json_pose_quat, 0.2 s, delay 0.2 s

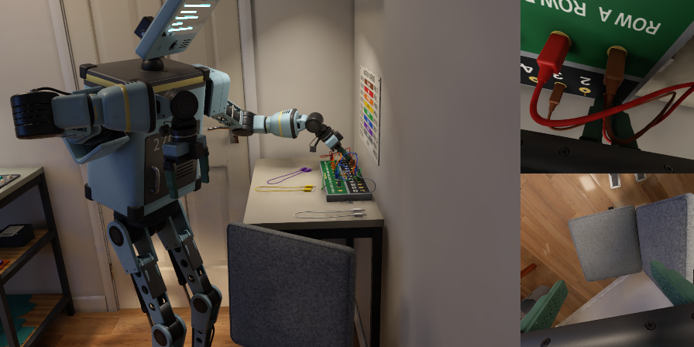R 377 -264 247, 0 0 -100, 1 100 0, 110. L 411 710 50, 58 32 -75, -48 88 0, 11. Base. Camera 1125 -1091 637, -51 80 -32, 85 52 -6
{"right": {"position": [0.377, -0.264, 0.247], "rotation": [0.001, 0.004, 1.000, 0.001], "gripper": 0.110}, "left": {"position": [0.411, 0.710, 0.050], "rotation": [0.342, -0.233, 0.906, 0.090], "gripper": 0.011}, "base": [0.000, 0.000, 0.000]}

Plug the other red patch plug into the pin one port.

{"left": {"position": [0.411, 0.711, 0.051], "rotation": [0.342, -0.232, 0.906, 0.091], "gripper": 0.022}}
